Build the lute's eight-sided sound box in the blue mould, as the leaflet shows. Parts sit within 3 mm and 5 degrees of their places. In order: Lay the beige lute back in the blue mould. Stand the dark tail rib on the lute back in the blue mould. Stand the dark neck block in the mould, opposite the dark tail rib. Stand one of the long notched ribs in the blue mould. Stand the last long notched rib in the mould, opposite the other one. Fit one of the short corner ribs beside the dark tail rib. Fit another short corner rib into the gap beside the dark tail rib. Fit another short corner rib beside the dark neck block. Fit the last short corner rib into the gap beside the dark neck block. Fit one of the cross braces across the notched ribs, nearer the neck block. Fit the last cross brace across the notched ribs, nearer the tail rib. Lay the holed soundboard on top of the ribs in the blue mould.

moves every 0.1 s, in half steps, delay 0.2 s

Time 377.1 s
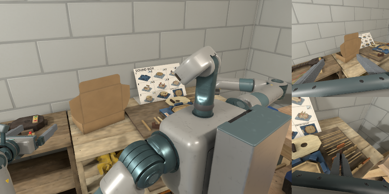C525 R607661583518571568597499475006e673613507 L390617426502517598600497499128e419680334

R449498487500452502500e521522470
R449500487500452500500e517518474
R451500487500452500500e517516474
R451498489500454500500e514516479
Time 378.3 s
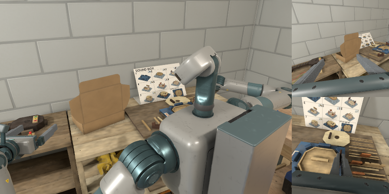C525 R586661579472571565592500539006e680621496 L390617426502517598600497499128e419680334

hold
R502510498
R502520498500500498500
R502530498
R500530498
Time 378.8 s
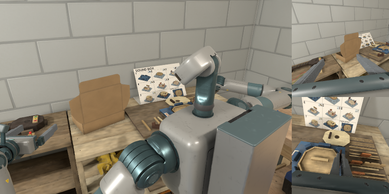C525 R586662579472571565592500539006e680621496 L390617426502517598600497499128e419680334

R500530498
R502526498
R502518498
hold
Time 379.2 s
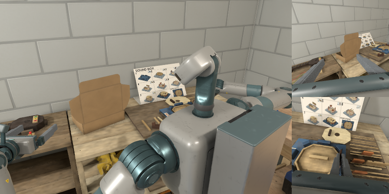C525 R586667579473571565592499539006e680621496 L390617426502517598600497499128e419680334

hold
hold
hold
R502500498500500500521
hold
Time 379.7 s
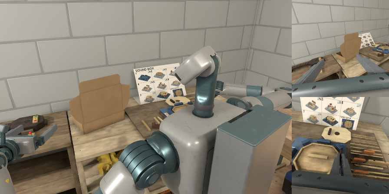C525 R586669579473571565592499539006e680621496 L390617426502517598600497499128e419680334

hold
hold
R500494498
R500482498
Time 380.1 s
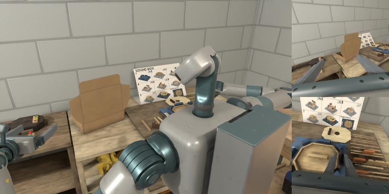C525 R586669579473571565592499539027e681621496 L390617426502517598600497499128e419680334

R500466498
R500444500
R502428498
R502430500
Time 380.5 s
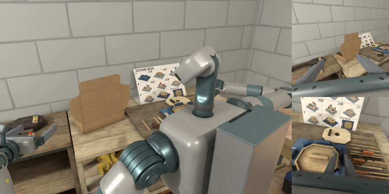C525 R586666579473571565592499539027e680621496 L390617426502517598600497499128e419680334

R502444498
R500466498
hold
hold
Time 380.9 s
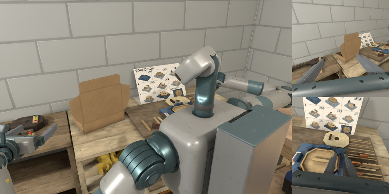C525 R586655579473571565592499539027e680620497 L390617426502517598600497499128e419680334

R502498500
hold
B500499500
B498493500
B495480501
B492466501
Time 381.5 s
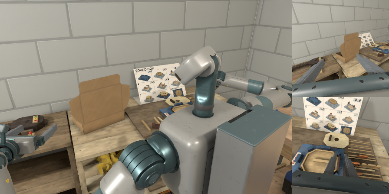C525 R586654579473571565592499539027e680619497 L390617426502517598600497499128e419680334

B489453501
B486445500
B485441501
B486441501
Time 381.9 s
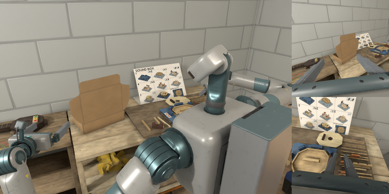C525 R601654585473571565592499539027e692619503 L404617432502517598600497499128e431680339

B487445501
B488452500
B491463500
R497494494 B494476500
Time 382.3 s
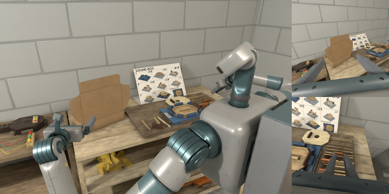C525 R624654596472571565592500540027e715619514 L428617443501517598600498499128e455680349

B498490500
hold
hold
hold
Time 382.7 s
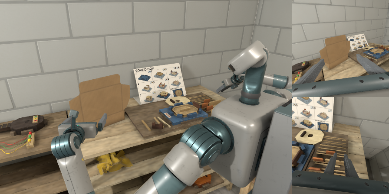C525 R632654599472571565592500540027e725619519 L436617446501517598600498499128e466680354

hold
hold
hold
hold
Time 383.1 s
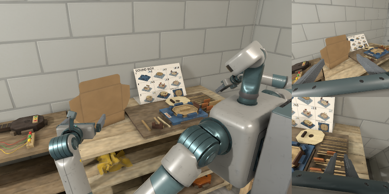C525 R631654599472571565592499540027e725619518 L436617446501517598600497499128e465680354

hold
hold
hold
R488500488498502500540
R469500477498504498540
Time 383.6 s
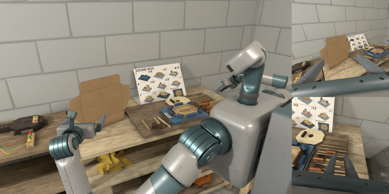C525 R631654599472571565592499540027e725619518 L436617446501517598600497499128e465680354

R444502462495508497540
R424504451493512497522
R407504440491514498500
R400504434489514496500
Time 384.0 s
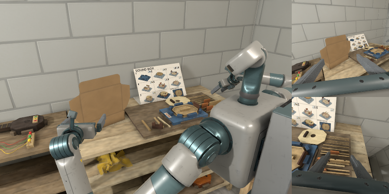C525 R625654595475572564593499537089e723616522 L436617446501517598600497499128e465680354

R395506430489516496500e382422608
R393506429487516496500e365420605
R393506429487516498500e353422595
R393506429489516498500e339428586
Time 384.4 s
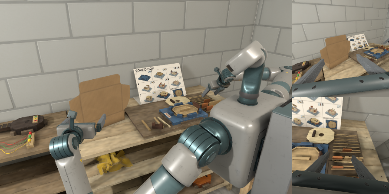C525 R607655584483577562596499528089e707605539 L436617446501517598600497499128e465680354

R395506428492516500500e333434573
R395506428494516499500e325444562
R395506428496516501500e320454549
R393506431498516500500e313464536
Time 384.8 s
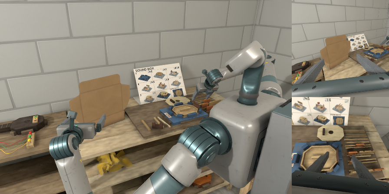C525 R588657572490580559598499518089e679592555 L435617446501517598600497499128e465680354

R393506431500514500500e313472522
R393504431502514502500e314478507
R395506430502516502500e320484496
R397506430504516501500e321488481
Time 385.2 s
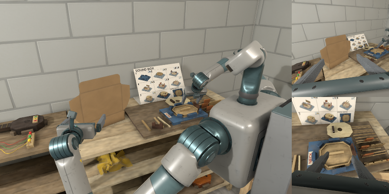C525 R569658559496581559600499509089e647584562 L435617446501517598600497499128e465680354

R395506430504516501500e326470464
R395506430504514501500e334470450
R395504430504514501500e342478443
R397506430502514502500e352472429
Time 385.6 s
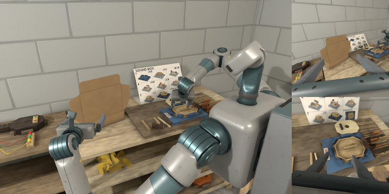C525 R550659547501579561600499498089e614581559 L435617446501517598600497499128e465680354

R397506432502516502500e359478421
R398504434504516501500
R404508435504514501500e381498419
R413514441502512502500e394494416
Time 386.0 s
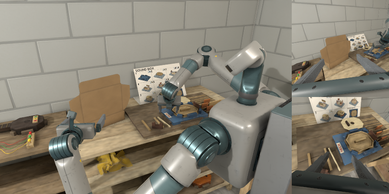C525 R531661535508578563599500489089e587575547 L435617446501517598600497499128e465680354

R439524459502508502500
R465530476
R486524490
hold
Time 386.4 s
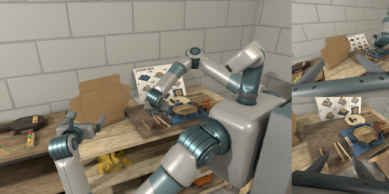C525 R517664525512576564598500481089e568574533 L435617446501517598600497499128e465680354

hold
hold
hold
R502500500
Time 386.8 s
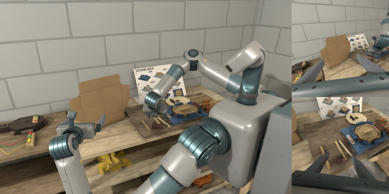C525 R515666525512576563598500481089e565577532 L435617446501517598600497499128e465680354

hold
R504500501
R506500501
R506500501500502500500
hold
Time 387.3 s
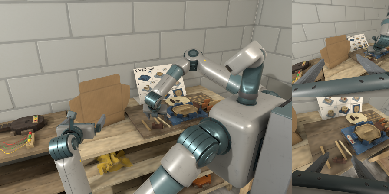C525 R515666525512576563598500482089e565577532 L435617446501517598600497499128e465680354

hold
hold
R502516500
R502534500
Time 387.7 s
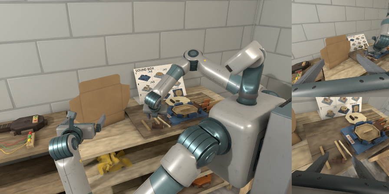C525 R516667525512576563598500481089e565577532 L435617446501517598600497499128e465680354

R502548500
R502546500
R502530500
hold
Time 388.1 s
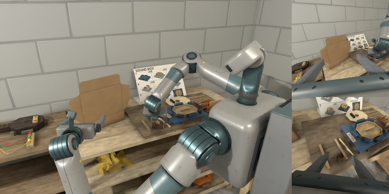C525 R516673525513576563598500481089e564580532 L435617446501517598600497499128e465680354

R502502498
hold
hold
hold
hold
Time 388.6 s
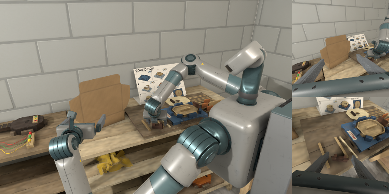C525 R516676525513576563598500481089e563583532 L435617446501517598600497499128e465680354

hold
R504496499
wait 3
R502498500500500500460
R502498500500500500460
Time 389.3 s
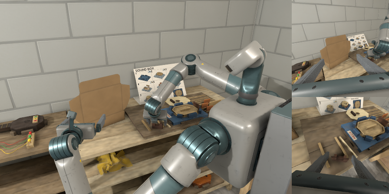C525 R516675525512576563598500481089e563583532 L435617446501517598600497499128e465680354

R502498500500500500460
R502498500500500500490
R504498499500500500490
R504498499500500500490
R504496499
R502480502
R502460502
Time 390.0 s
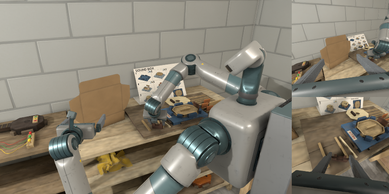C525 R516675525513576563598500481068e563583532 L435617446501517598600497499128e465680354

R502430502
R504410501500496500500
R510408508500484500500e542434506
R517426515500470500500
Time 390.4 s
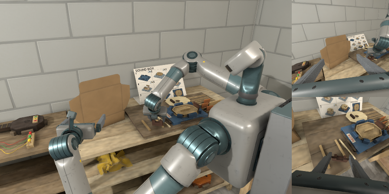C525 R516668525512576563598500481068e564579532 L435617446501517598600497499128e465680354

R521454523500460500500
R523478524500456500500
R521494526500454500500
R521498526500454500500
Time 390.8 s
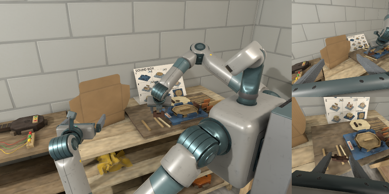C525 R518656528501576564600500499068e574569535 L435617446501517599600497499128e465680354

R523498526500454500500
R523498524500454500500e582494543
R523498524500452500500e588498542
R523498524500452500500e594502543
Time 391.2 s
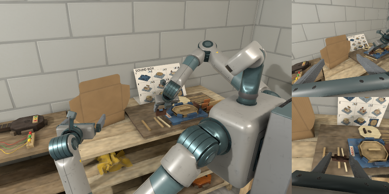C525 R521656533483576562596500527068e586567543 L435617446501517599600497499128e465680354

R523498524500454500500e600510546
R523500524498454500500e606514541
R523498524500454500500e609516538
R523498524500454500500e612518534
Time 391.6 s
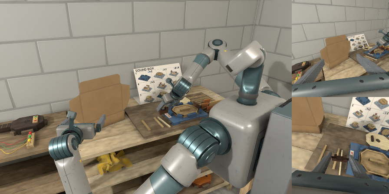C525 R525656537466577554584500554068e603567551 L435617446501517599600497499128e465680354

R523498524500452502500e615520527
R523498524500452502500
R523498524500452502500
R523498524500454500500
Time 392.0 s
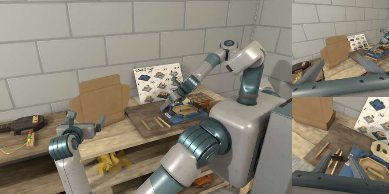C525 R528656541451577542565500576068e622570557 L435617446501517599600497499128e465680354

R523498524500454500500
R523498524500454500500
R523498524498454500500e587522498
R523498524498452500500e578524495
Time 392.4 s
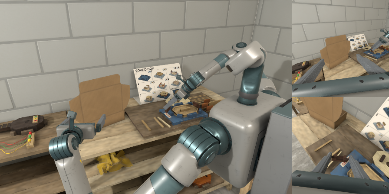C525 R532656546441577527541500591068e642573559 L435617446501517599600497499128e465680354

R523498524500452500500e569536499
R523498524500452500500e559536499
R523498524502454500500e545540502
R523498524500454502500e540554505
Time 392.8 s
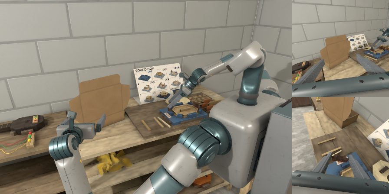C525 R536656550437577508513501599068e657578558 L435617446501517598600497499128e465680354

R523498524502452502500e532562508
R525500524500452502500e520558508
R522500520500454500500
R519504517500458500500
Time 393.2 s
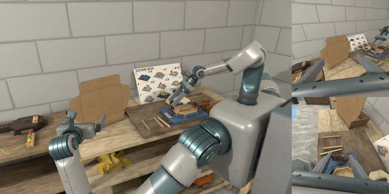C525 R540656555437577490485500599068e665586559 L435617446501517598600497499128e465680354

R514518511500468500500
R509530506500480502500
R507528503
hold
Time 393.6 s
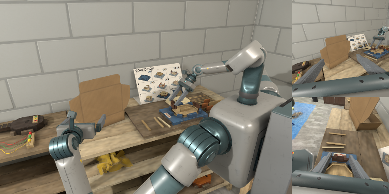C525 R543658558441577476463501593068e666594560 L435617446501517598600497499128e465680354

hold
hold
hold
hold
hold
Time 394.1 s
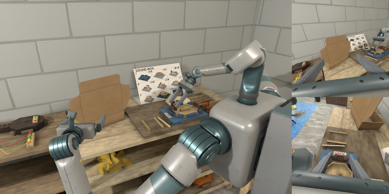C525 R543661558441576474461500592068e666597561 L435617446501517598600497499128e465680354

R502508500
R502518500
R502528500500500498500
R502530500
R502530500
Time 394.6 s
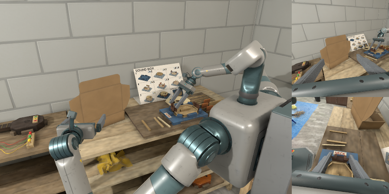C525 R543663558441576474461500592068e666597561 L435617446501517598600497499128e465680354

R502528500
hold
R502508498
hold
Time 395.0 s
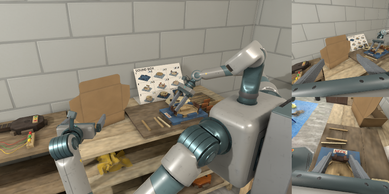C525 R543668559441577474461501592068e665599562 L435617446501517598600497499128e465680354

R502500498
hold
R502500500500500500522
hold
hold
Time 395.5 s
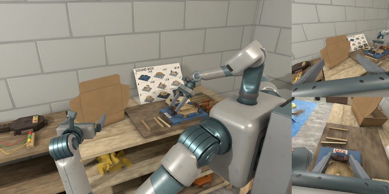C525 R543669559441577475461500592068e665600562 L435617446501517598600497499128e465680354

hold
R502494498
R502478498
R506460501
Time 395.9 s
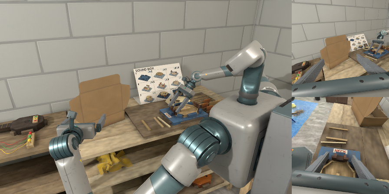C525 R543669559441577475461501592090e665600562 L435617446501517598600497499128e465680354

R529448513e522480490
R558448526
R589464540
R611480550
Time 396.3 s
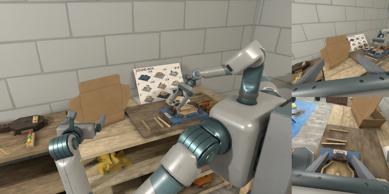C525 R544664559441577475461500592090e667598561 L435617446501517598600497499128e465680354

R623494556
R625500558500498500500e581522464
R625500558e572518464
R625500558e568518463
